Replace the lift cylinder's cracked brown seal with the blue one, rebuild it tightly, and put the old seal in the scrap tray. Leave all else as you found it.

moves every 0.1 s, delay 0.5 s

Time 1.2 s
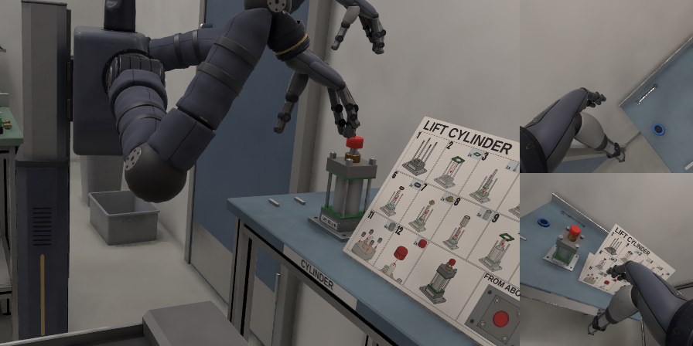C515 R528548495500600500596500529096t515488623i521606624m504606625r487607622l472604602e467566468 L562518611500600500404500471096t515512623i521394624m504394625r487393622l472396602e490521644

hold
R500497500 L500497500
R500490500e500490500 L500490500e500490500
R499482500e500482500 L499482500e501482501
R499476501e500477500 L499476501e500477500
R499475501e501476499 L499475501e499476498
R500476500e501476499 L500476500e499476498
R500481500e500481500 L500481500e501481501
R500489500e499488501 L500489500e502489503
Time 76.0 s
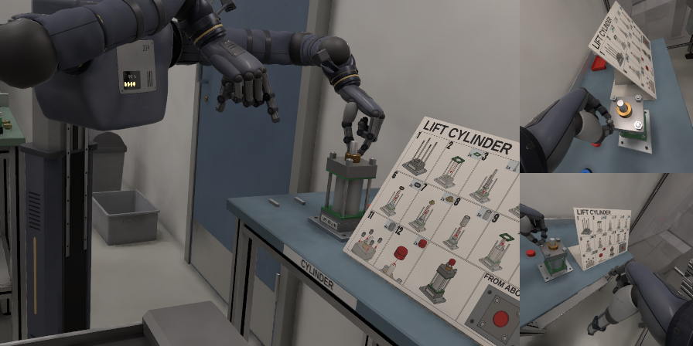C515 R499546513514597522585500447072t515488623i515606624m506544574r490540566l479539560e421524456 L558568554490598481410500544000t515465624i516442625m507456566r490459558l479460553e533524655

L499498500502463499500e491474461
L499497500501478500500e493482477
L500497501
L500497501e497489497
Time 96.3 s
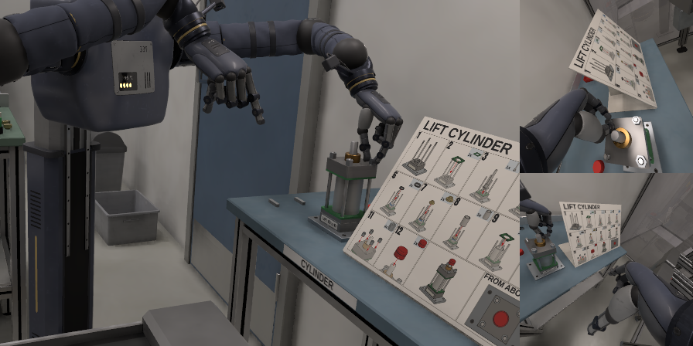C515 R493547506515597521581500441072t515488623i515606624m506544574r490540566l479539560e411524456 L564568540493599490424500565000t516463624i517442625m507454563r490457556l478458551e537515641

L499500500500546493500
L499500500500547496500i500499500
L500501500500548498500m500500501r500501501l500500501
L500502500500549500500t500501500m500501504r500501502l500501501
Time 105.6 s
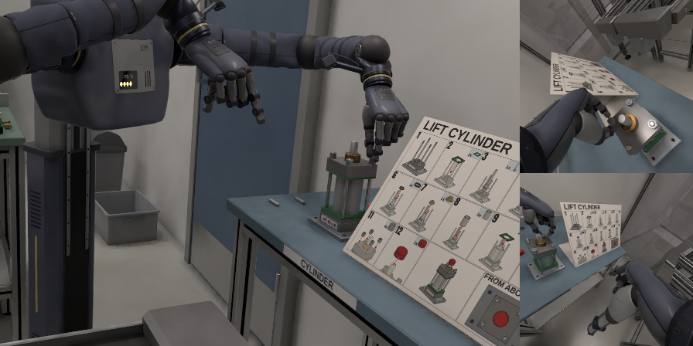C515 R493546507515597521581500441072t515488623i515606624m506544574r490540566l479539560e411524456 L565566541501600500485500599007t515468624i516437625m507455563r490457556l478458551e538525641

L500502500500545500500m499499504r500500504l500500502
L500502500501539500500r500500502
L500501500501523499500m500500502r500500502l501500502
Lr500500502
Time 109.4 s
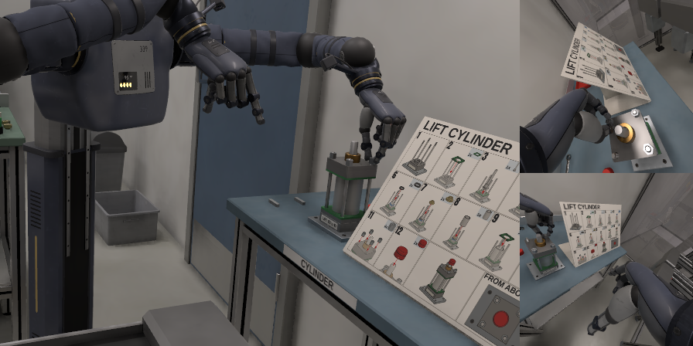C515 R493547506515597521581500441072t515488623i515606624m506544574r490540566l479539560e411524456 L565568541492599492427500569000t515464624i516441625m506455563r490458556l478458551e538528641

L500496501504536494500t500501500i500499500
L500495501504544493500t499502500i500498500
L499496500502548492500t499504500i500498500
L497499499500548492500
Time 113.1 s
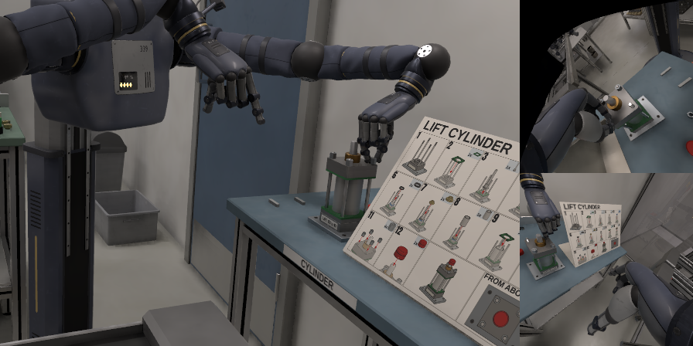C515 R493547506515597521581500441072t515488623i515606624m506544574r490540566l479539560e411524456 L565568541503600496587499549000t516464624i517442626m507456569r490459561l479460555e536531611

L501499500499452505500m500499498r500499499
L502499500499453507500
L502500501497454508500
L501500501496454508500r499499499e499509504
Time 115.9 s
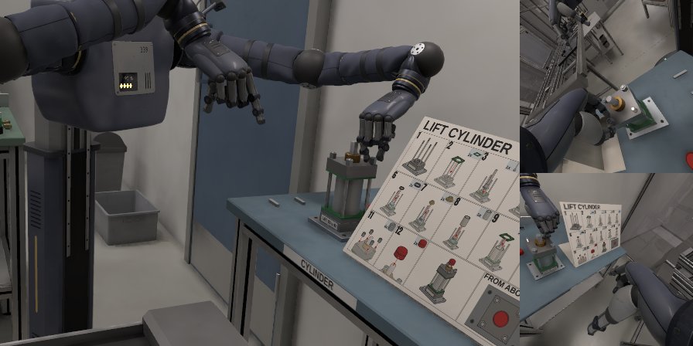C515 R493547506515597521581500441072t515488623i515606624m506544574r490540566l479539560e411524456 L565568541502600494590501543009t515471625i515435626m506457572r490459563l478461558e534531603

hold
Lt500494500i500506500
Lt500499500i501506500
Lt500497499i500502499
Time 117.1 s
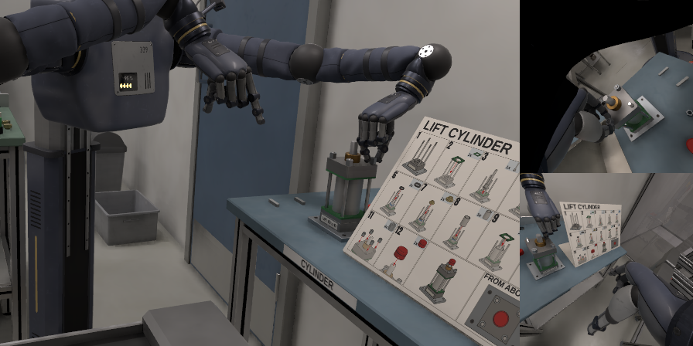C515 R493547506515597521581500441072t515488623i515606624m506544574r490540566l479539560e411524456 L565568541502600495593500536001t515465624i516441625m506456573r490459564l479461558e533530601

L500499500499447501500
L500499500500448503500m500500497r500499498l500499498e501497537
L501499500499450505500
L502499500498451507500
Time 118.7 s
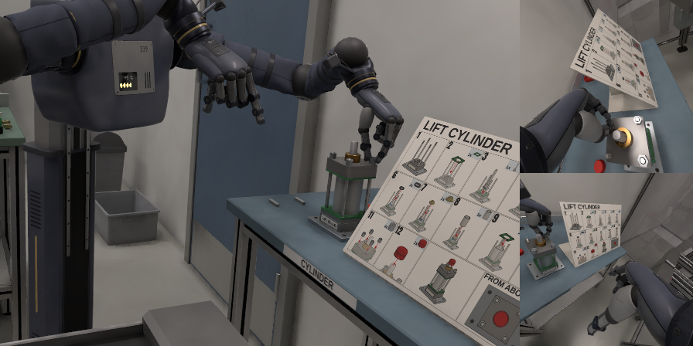C515 R493547506515597521581500441072t515488623i515606624m506544574r490540566l479539560e411524456 L565568541492599490422500563001t515464624i516441625m506455562r490457556l478459551e536544637

L498496500504546492500t500503500i500497500
L498497500502550491500i500497500
L499499500501550492500
L500501500500550495500t500502500i500499500m500500502r500501502l500501501
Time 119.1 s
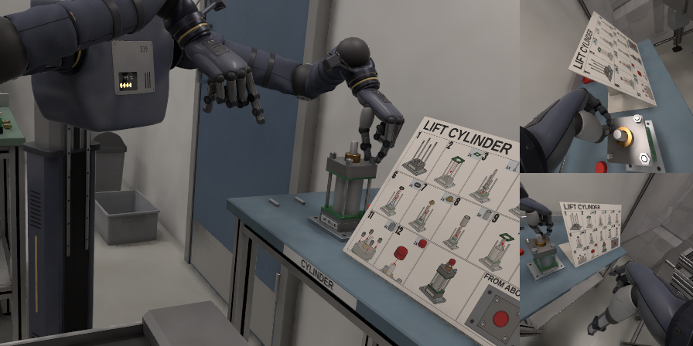C515 R493547507515597521581500441072t515488623i515606624m506544574r490540566l479539560e411524456 L565568541493600493432500573002t516465624i516441625m506455562r490457556l478459551e536544638

L500501500499550498500m500500504r500501504l500501503
L500501500499550499500m500501505l501502506
L500502500500549500500m500502507r500501506
L500503500501546500500m500501504
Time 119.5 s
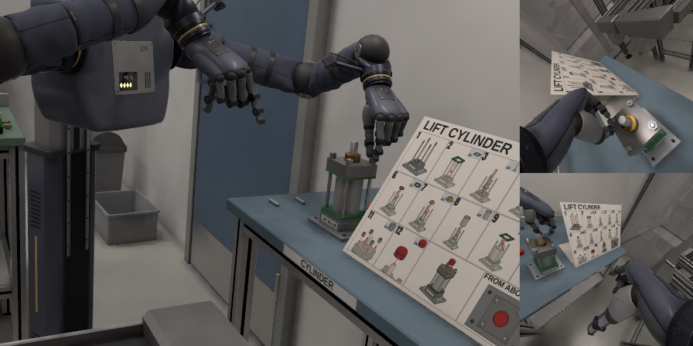C515 R493546507515597521581500441072t515488623i515606624m506544574r490540566l479539560e411524456 L565566541501600500485500599007t516468624i516437625m506455562r490457556l478459551e537543636

L500503500501542500500i499500500r500499503l500500502
L500502501501528499500m500500502r500500502l500500502
L499500501501512499500r500500502
Lm500500502r500501502l501500502
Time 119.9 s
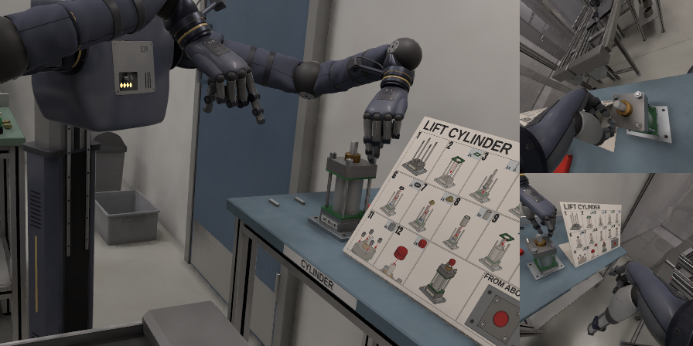C515 R493547507515597521581500441072t515488623i515606624m506544574r490540566l479539560e411524456 L565567541505600496556500583009t515469624i516436625m507455566r490458559l478460554e537541622

Lm500500502
Lm500500502r500501501
Lm499500502
Lt500495500i501505500
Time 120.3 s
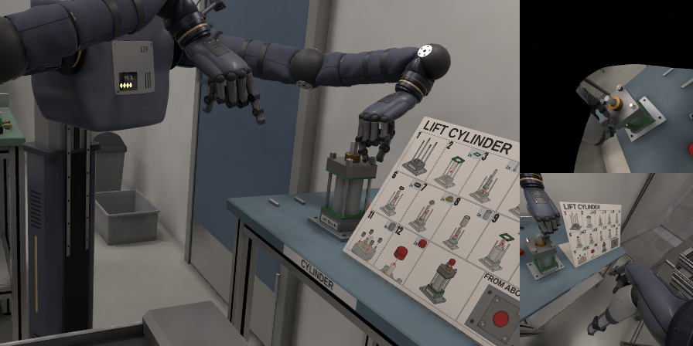C515 R493547506515597521581500441072t515488623i515606624m506544574r490540566l479539560e411524456 L565568541501600494593501536008t515470624i515436625m507457571r490459564l478461558e533532601

L500500500
Li501506500
Lt499501500i500505500
Lt500496499i500504499
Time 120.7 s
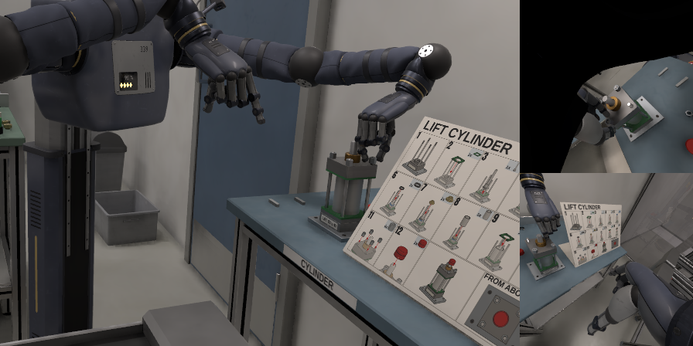C515 R493546507515597521581500441072t515488623i515606624m506544574r490540566l479539560e411524456 L565568541502600495593500536008t515470624i515436625m507457573r490459566l479461560e533531601

Lt501489497i502510496m500500498r500500498l500500498
Lt502482494i503515494m501500497r500500497
Lt502482494i503515494r500500497l501500497
L500500500500495500500t502482494i502516494m500500497r500500497
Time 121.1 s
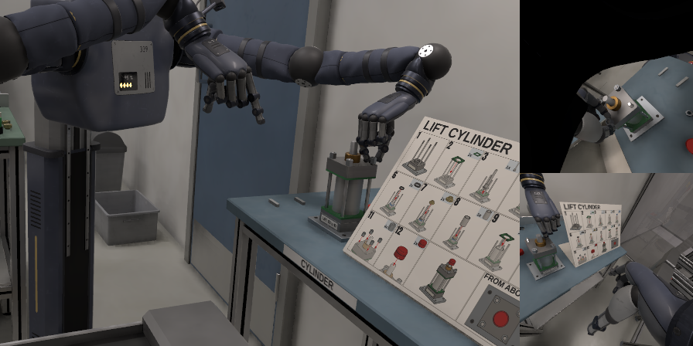C515 R493546507515597521581500441072t515488623i515606624m506544574r490540566l479539560e411524456 L565568541502600495593500536003t515466625i516440626m506457574r490460566l479461560e533531601

L500500500500480500500t502483494m500500497r500500497l501499497e510512531
L500500500499465500500m500500497r500500497
L500500501499453499500m500500497r500500497l500500498
L500500500499446499500m500500497r500499497l500500498
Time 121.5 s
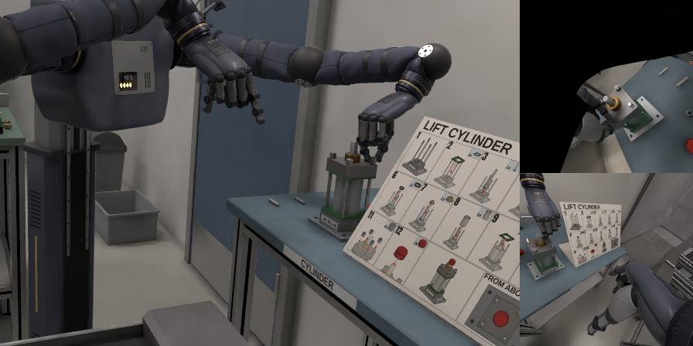C515 R493547507515597521581500441072t515488623i515606624m506544574r490540566l479539560e411524456 L565568541502600495593500536001t515465624i517442625m506456572r490460564l479461558e533531601

L500500500499445501500
L501500500499448503500m500500497r500499498l500499498
L502500500499449505500
L502500500499448507500e498509514
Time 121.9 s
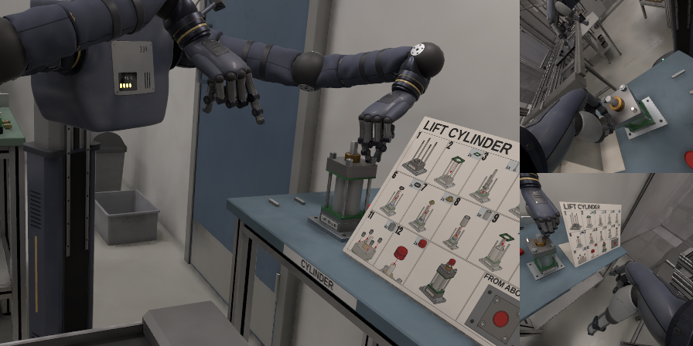C515 R493546507515597521581500441072t515488623i515606624m506544574r490540566l479539560e411524456 L565568541504600496574499567000t515464624i516442625m507456568r490460561l479460555e537539618

L502500500498447509500i503517493m500499498r500499499l500499499e494525498
L502500501496446509500e493527492
L502500502495453507500
L501500502497474504500r499499499
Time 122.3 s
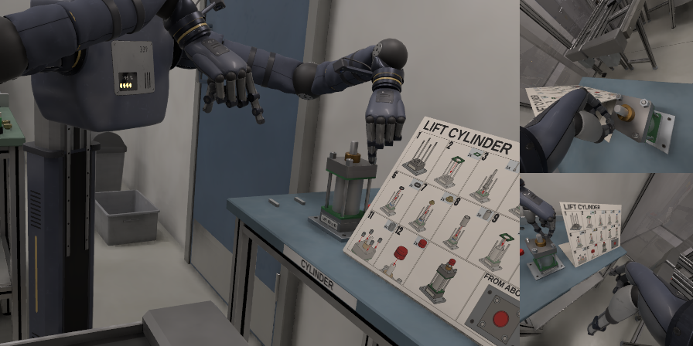C515 R493546507515597521581500441072t515488623i515606624m506544574r490540566l479539560e411524456 L565568541504600500504500600000t515464624i516442626m507456565r490459558l479460552e537543635

L500500501499492501500
hold
hold
L500499500502512499500t501490497i501510497
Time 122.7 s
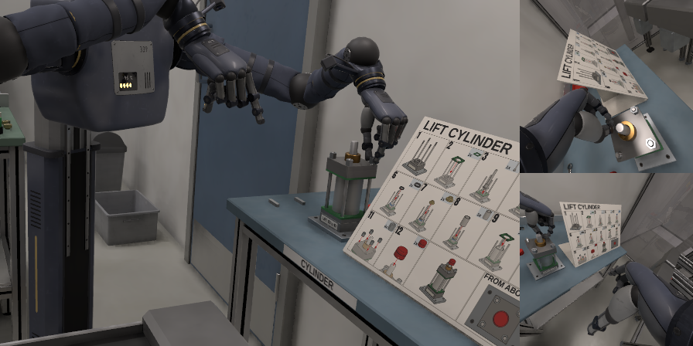C515 R493546506515597521581500441072t515488623i515606624m506544574r490540566l479539560e411524456 L565568541493600493432500573001t515464624i516442625m507455563r490458557l478459551e534552634

L500497500503525497500t500498500i500502500
L500496500504537494500t500501500i500499500
L499496500504546492500t499503500i500498500
L498497499502550492500t499504499i500498499
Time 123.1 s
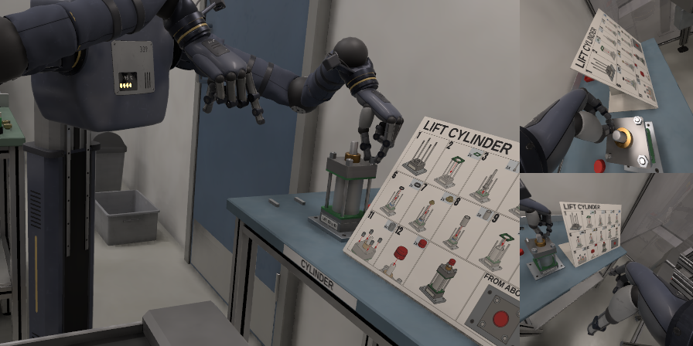C515 R493547506515597521581500441072t515488623i515606624m506544574r490540566l479539560e411524456 L565568541493599490422500563001t516464624i517442625m507455563r490458556l478458551e534552634

L498498499500551492500i500499499
L499499500499550494500t500502500i500499499
L500500501499550497500t500501500m500500501r500500501l500500501
L500500500500550499500t500501500m500501505r500500503l501502503
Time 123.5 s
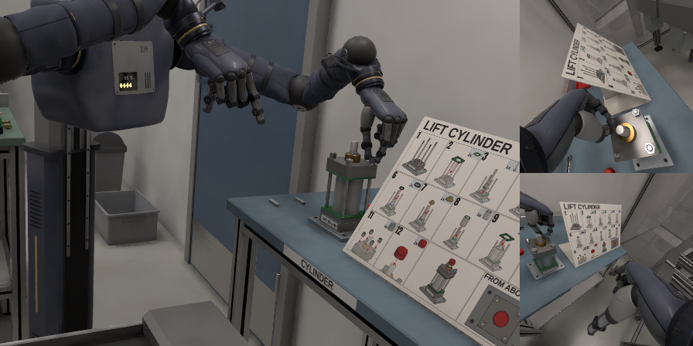C515 R493547507515597521581500441072t515488623i515606624m506544574r490540566l479539560e411524456 L565567541496600498454500589003t516465625i516439626m507455563r489458556l478458551e535550634

L500502500500550500500m500501504r500501503l501503504
L500502500500546500500i499500500m500501507r500502506l500501504
L500503500501542500500m500500505r500501505l500500502
L500502500501531500500l500500502
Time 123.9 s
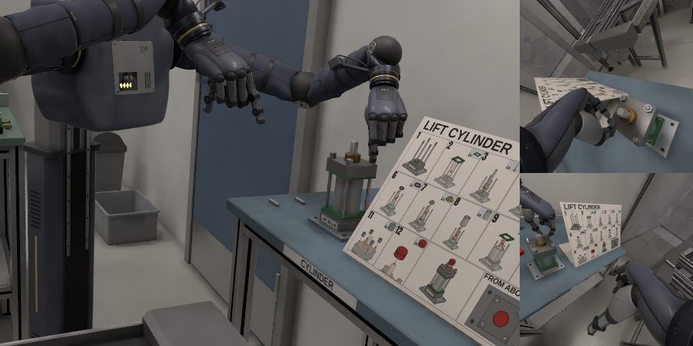C515 R493546507515597521581500441072t515488623i515606624m506544574r490540566l479539560e411524456 L565567541505600499518500598008t516469624i516437625m507455563r489458556l478458551e536548629

L500501500501515499500m500500502r500500502l501500502
Lm500500502r500500502
Ll501500502
Lm499500502r500500502
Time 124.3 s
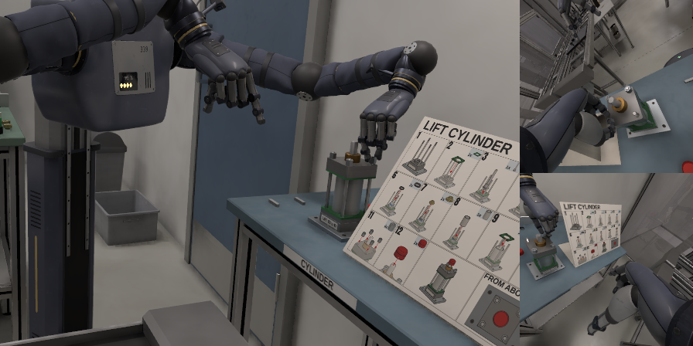C515 R493547507515597521581500441072t515488623i515606624m506544574r490540566l479539560e411524456 L565567541503600495579501561008t515470624i516436625m507457568r490459560l478461555e535540611

L500500500500500500500
Lt499498501i500503501l500500501
Lt499497501
Lt500496500i501505500
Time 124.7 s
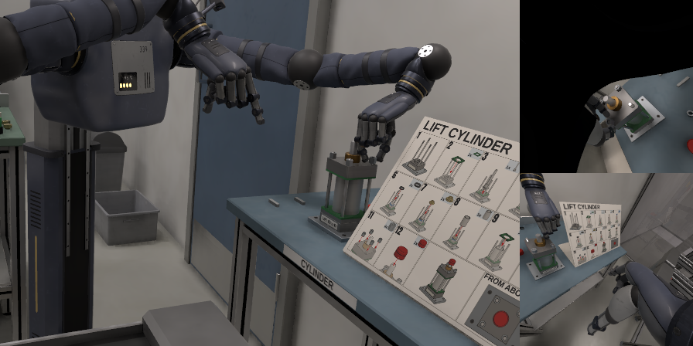C515 R493546507515597521581500441072t515488623i515606624m506544574r490540566l479539560e411524456 L565568541502600495593500536008t515470624i515436625m507457572r490459565l479461558e532533600

Lt500495500i501507500
Lt500495500i501507500m500500501
Lt500497499i500505498
Lt501491496i501510495m500500498r500500498l501500498
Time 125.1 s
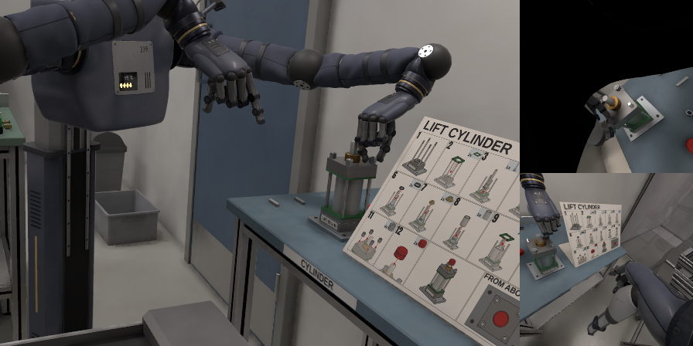C515 R493547506515597521581500441072t515488623i515606624m506544574r490540566l479539560e411524456 L565568541502600495593500536007t515469624i515437626m506457574r490459566l479461559e532533600

Lt502484494i503516493m500500497r500500497
L501500500500497500500t502483494l501500497
L501499500500483500500i503516494m500500497r500500497
L500499500500468500500i502517493m500500497r500500497l501500497
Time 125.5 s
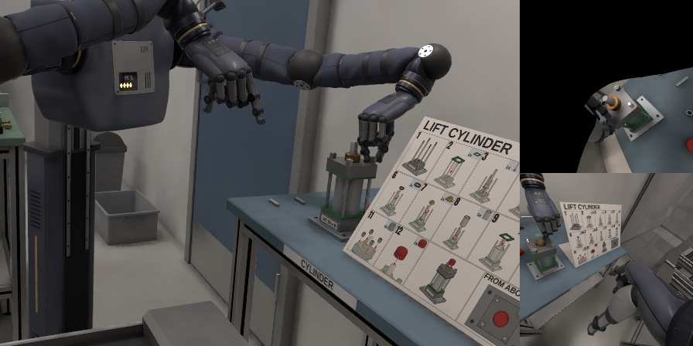C515 R493546507515597521581500441072t515488623i515606624m506544574r490540566l479539560e411524456 L565568541502600495593500536002t515466625i516441627m506457574r490459566l478461560e532533600

L500499501499456499500m500500497e511530554
L500499501499447499500m500500497r500500497l500500498
L500499500499443501500m500500497l500500498
L501499500499443503500
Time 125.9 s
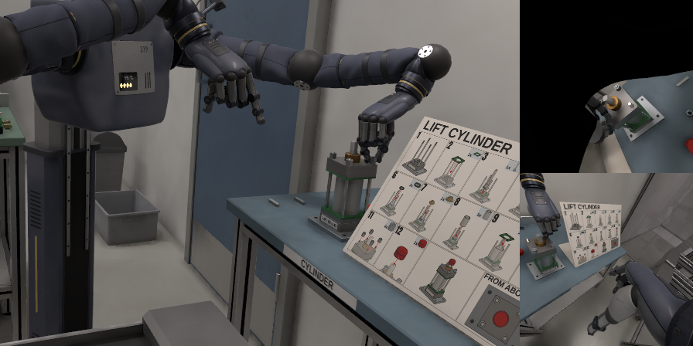C515 R493547506515597521581500441072t515488623i515606624m506544574r490540566l479539560e411524456 L565568541502600495593500537001t515465624i516442625m506457572r490459564l479461557e532533600

L501499500499444505500m500500497r500499497l500499498
L502499501499445508500
L502499501497445509500m500500497
L502499502495445509500
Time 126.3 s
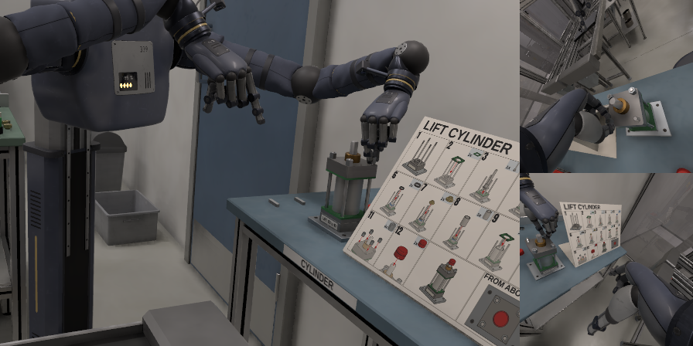C515 R493546507515597521581500441072t515488623i515606624m506544574r490540566l479539560e411524456 L565568541506600498554499584000t515464624i516442625m506456568r490460561l479461554e536545621

L501499502495455507500m500499498r500499499l500499499
L501499501498476503500
hold
Lr500499499l500499500
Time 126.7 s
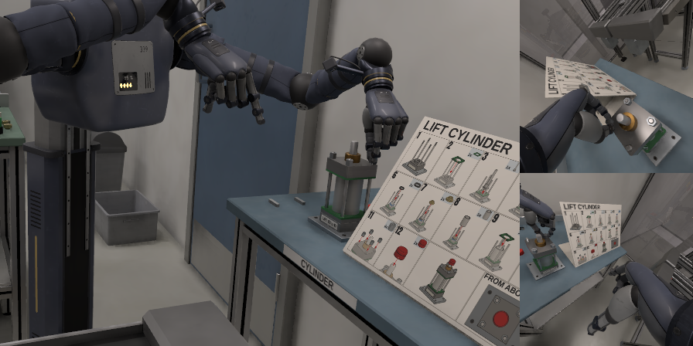C515 R493547506515597521581500441072t515488623i515606624m506544574r490540566l479539560e411524456 L565568541497600499464500593000t515465624i516442625m506456565r490459557l478460552e535551634

L500499501
L500498501500506500500t501491497i502509497
L500497501502516498500t500499500i500501500r500501500l500501500e502494504
L499496500503529496500t500501500i500499500
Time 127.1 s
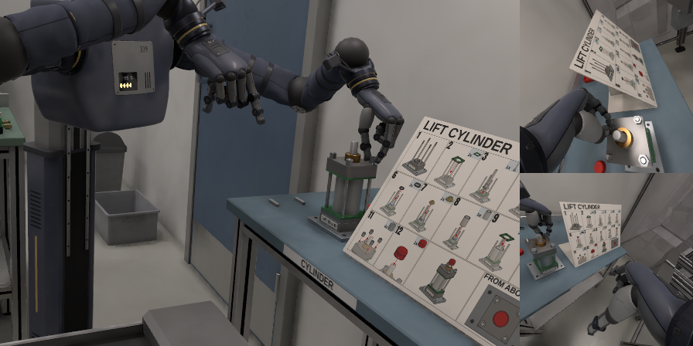C515 R493547506515597521581500441072t515488623i515606624m506544574r490540566l479539560e411524456 L565568541492599490422500563001t515465624i516442625m506455563r490458557l478459551e534552634

L499495500504541494500t499503500i499498500
L498496500503548492500t499504499i499497499
L498498499501550491500t500503500
L498500500500550492500i500499499
